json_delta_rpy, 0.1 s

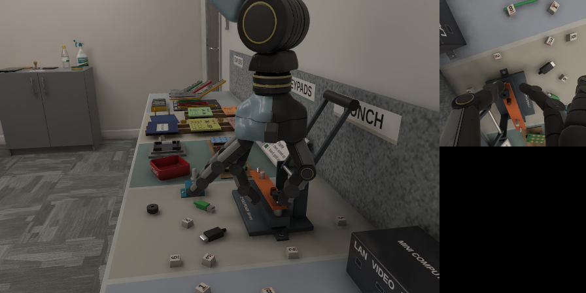R 773 -155 83, 1 0 -100, -95 31 -1, 29, tips 0 -29 176, 30 124 157, 0 23 178, -30 124 157. Camera 630 -661 351, 11 94 -33, 99 -12 -1

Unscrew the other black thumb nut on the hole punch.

{"arm": {"position": {"x": 4.2, "y": 4.3, "z": 0.4}, "grip": 0.20}}
